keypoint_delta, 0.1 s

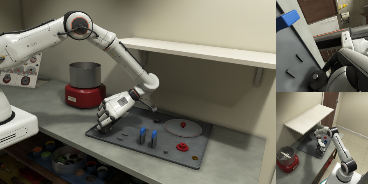R -130 515 981, -51 80 31, -58 -5 -81, 47, tips 21 19 177, 21 114 178, 9 62 105, -14 58 93, -30 55 84. Base. Camera 1355, 2 32 95, 100 -5 0

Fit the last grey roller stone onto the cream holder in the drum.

R500500500496499495504500505t500508500i500494500m500500500r500500499l500500500 B500500500
